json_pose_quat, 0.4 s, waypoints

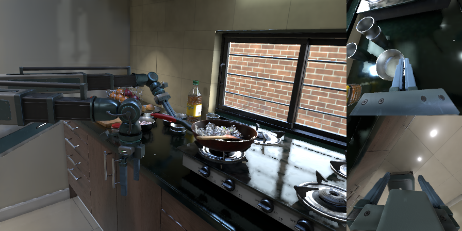R 587 -98 906, 0 0 -100, -17 -99 0, 80. L 665 471 967, 58 -34 -74, -63 -77 -14, 3. Camera 766 -764 1331, -8 96 -28, 99 10 5
{"right": {"position": [0.587, -0.098, 0.906], "rotation": [0.001, 0.996, -0.086, 0.001], "gripper": 0.080}, "left": {"position": [0.665, 0.471, 0.967], "rotation": [0.059, 0.870, -0.337, 0.355], "gripper": 0.003}}

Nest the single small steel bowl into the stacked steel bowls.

{"right": {"position": [0.586, -0.099, 0.905], "rotation": [0.002, 0.996, -0.084, 0.001]}, "left": {"position": [0.662, 0.479, 0.967], "rotation": [0.056, 0.871, -0.336, 0.354], "gripper": 0.000}}
